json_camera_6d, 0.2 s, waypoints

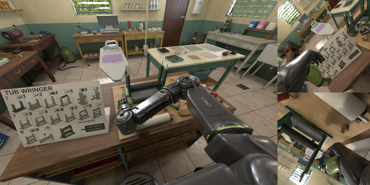R -68 2 524, -16 -83 54, -7 55 83, 9, tips 15 30 124, 15 63 125, 6 45 62, -10 43 56, -22 42 51. L -406 42 225, -1 74 67, 3 67 -74, 64, tips 15 -7 125, 21 -86 126, 4 -87 126, -13 -87 122, -27 -89 109. Base. Head -17 42. Camera 533, 0 -74 -67
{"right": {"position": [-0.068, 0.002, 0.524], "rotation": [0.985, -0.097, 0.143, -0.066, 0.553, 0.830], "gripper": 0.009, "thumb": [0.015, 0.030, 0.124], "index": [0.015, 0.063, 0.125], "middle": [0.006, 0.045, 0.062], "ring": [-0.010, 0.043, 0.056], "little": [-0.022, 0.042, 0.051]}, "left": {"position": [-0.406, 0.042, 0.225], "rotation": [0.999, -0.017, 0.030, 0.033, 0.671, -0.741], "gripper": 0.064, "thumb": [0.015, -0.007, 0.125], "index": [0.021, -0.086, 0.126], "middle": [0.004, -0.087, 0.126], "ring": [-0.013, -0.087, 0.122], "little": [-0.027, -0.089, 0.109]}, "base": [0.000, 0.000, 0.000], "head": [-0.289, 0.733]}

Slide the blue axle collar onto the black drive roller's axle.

{"right": {"position": [-0.067, 0.002, 0.524], "rotation": [0.985, -0.097, 0.144, -0.067, 0.553, 0.830], "gripper": 0.000, "thumb": [0.017, 0.045, 0.119], "index": [0.017, 0.048, 0.120], "middle": [0.006, 0.045, 0.063], "ring": [-0.010, 0.043, 0.056], "little": [-0.022, 0.042, 0.051]}, "left": {"position": [-0.405, 0.041, 0.226], "rotation": [0.999, -0.016, 0.031, 0.034, 0.671, -0.741], "gripper": 0.064, "thumb": [0.015, -0.007, 0.125], "index": [0.021, -0.086, 0.126], "middle": [0.004, -0.087, 0.126], "ring": [-0.013, -0.087, 0.122], "little": [-0.027, -0.089, 0.109]}, "base": [0.000, 0.014, 0.000], "head": [-0.289, 0.733]}
